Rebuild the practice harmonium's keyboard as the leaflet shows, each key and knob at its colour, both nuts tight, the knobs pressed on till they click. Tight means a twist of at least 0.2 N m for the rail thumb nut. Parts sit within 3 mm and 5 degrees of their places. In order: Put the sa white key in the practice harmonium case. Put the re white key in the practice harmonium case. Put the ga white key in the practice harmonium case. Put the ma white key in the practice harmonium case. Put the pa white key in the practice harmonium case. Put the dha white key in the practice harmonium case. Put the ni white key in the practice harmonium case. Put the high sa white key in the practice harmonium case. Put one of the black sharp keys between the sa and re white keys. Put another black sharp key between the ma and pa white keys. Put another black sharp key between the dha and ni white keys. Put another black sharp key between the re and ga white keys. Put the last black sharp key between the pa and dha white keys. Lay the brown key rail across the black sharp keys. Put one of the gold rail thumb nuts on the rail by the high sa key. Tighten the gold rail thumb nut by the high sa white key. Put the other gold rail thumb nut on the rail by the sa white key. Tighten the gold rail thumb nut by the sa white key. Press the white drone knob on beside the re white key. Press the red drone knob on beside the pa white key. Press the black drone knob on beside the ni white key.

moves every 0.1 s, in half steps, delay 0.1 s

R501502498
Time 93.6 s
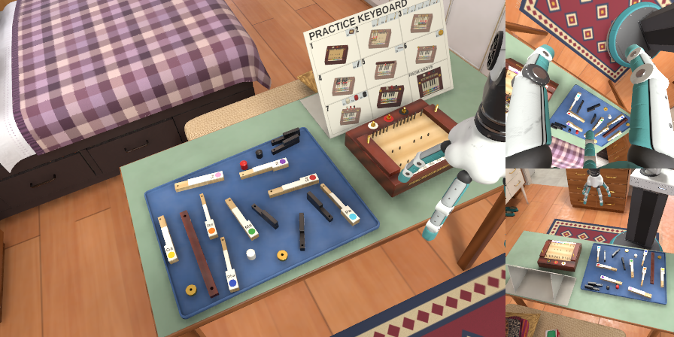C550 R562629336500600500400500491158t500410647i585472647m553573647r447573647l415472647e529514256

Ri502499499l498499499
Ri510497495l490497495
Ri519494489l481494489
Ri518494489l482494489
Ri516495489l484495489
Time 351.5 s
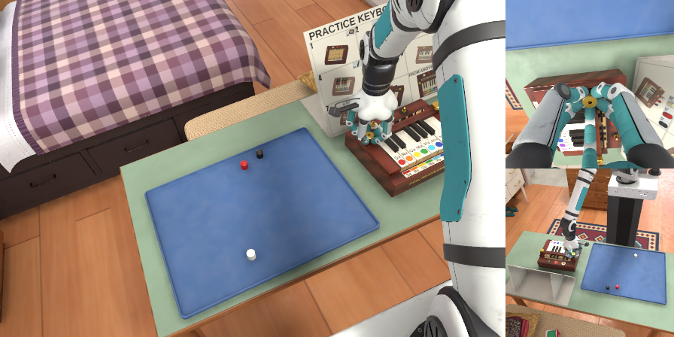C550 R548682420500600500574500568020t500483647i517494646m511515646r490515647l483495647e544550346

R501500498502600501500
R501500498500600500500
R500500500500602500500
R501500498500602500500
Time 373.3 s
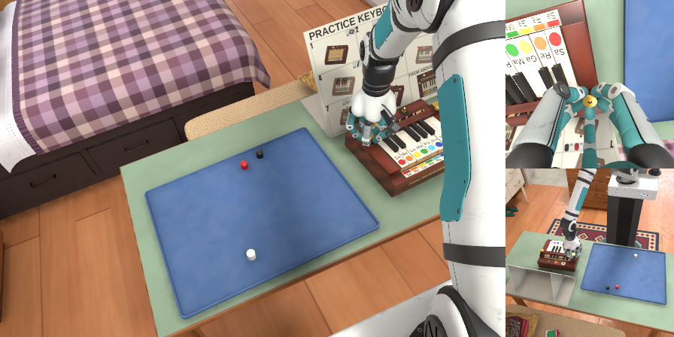C550 R548682420500600500439500579020t500482646i517494646m511514646r490514647l483495646e544550346

R500500500500604500500
R500500500500602500500
R501500498502602501500i488506493
R501500498502598501500
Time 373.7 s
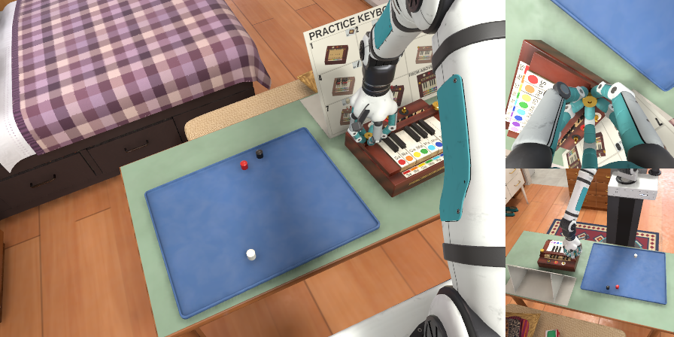C550 R548682420500600500513500599020t500482646i517494646m511514646r490514646l483495646e545550346

R500498500500580500500
R500498500500562500500
R500500500500554500500t500506497i492506495m493494495r505492495l509500496
R500500500502554501500t500507496i491506494m492493494r506490494l510500495
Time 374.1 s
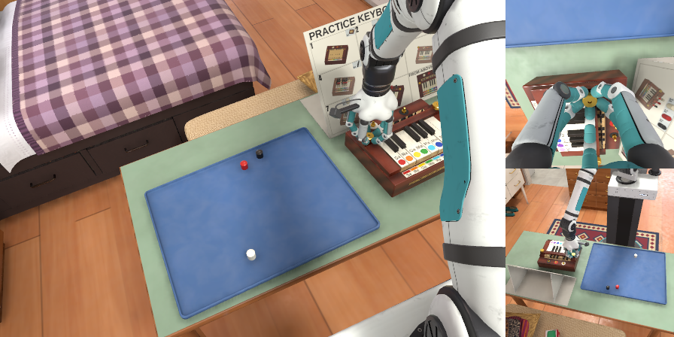C550 R548682420500600500565500576020t500482646i517493646m511514646r490515647l483495646e545550347

R500498500502554501500t500508496i490507494m491491494r506489493l512500494
R500498500500554500500t500509495i488508493m490490493r507487492l514501493
R500500500500554500500m490491493r506487492l514500493
R501500498500554500500i489508493r505487493l514498493
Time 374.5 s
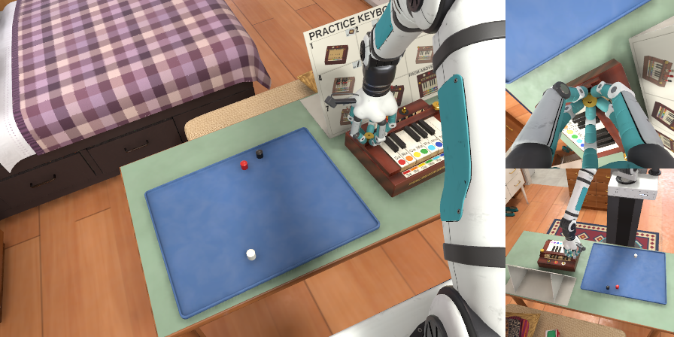C550 R548682420500600500590500543019t500482646i517493646m512513646r492515646l482497646e545550346

R501498498500554500500m489493494r504486493l515496493
R501498498500554500500
R501498498502554501500i490510494m487494494r502485493l516494493
R501500498502554501500
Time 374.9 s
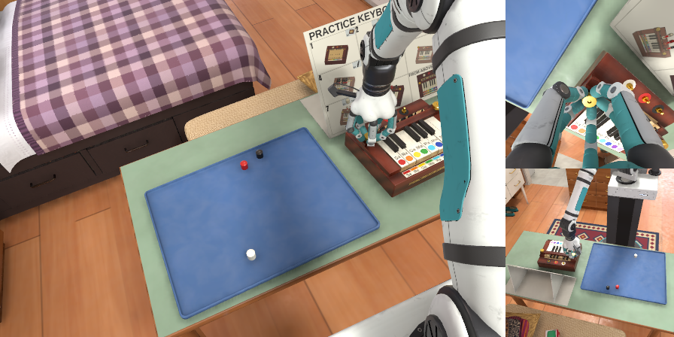C550 R548682420500600500600500504020t500482646i516493646m513512646r493517646l483495646e545550346

R501500498500554500500i491511493m486495493r500483492l515497492
R499500497500554500500
R499500497500554500500i491508494m488495494l515502492
R499500497500556500500i491506494r500482492l515503492
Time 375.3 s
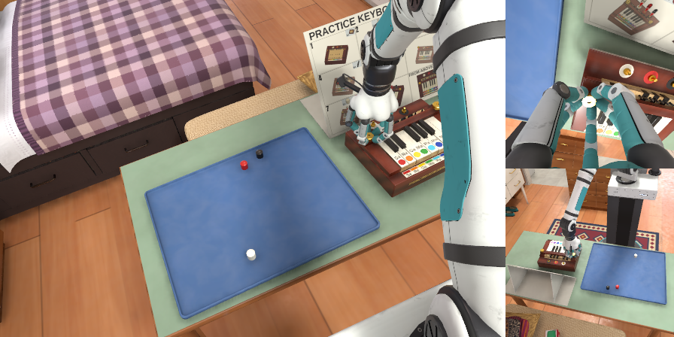C550 R548682420500600500593500464019t500482646i517498645m511513646r493516646l483491646e545550346

R500500496500556500500i492502496l514508492
R499500497500550500500t500510495m491494494l513507492
R499500497500530500500i490501495r501483492l515506491
Rt500509495l514504492
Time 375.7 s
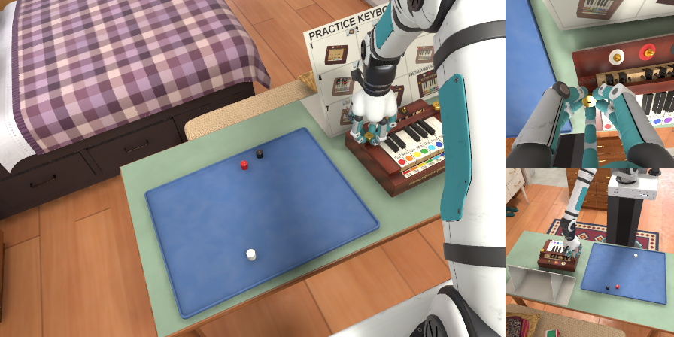C550 R548682420500600500574500432019t500482646i517497645m510514646r491516646l482493646e545549346

Rl516504491
Rt500510495m491492494r506487492l515504492
R500500500500506500500i489502494
R500500500500528500500
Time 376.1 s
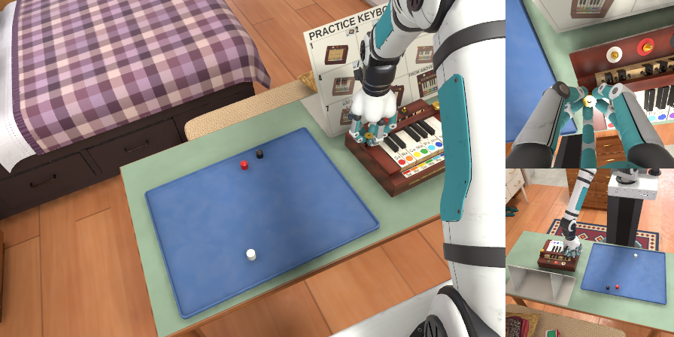C550 R548682420500600500572500431020t500482646i517497646m509515646r487512646l483494646e545550346

R500500500500548500500i488501494m492492494r507488492l514505492
R500500500500556500500
R500500500500560500500m490493494l515501492
R501500498500560500500i490505495m488494494r506486492l516499492
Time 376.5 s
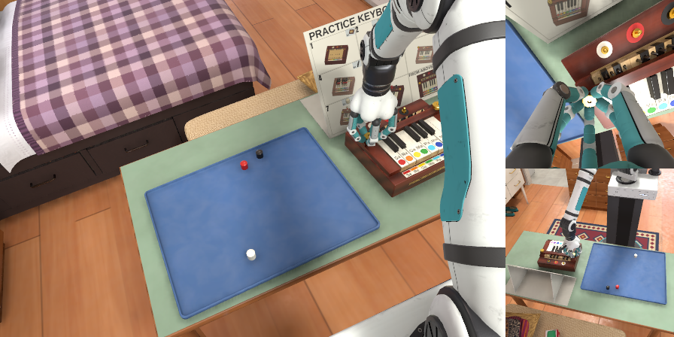C550 R548682420500600500544500410020t500483646i516493645m512513646r489514646l482498646e544550346

R501500498500552500500i491507495m486495494l517497492
R501502498500532500500
Ri493511495r503484492l516495492
hold
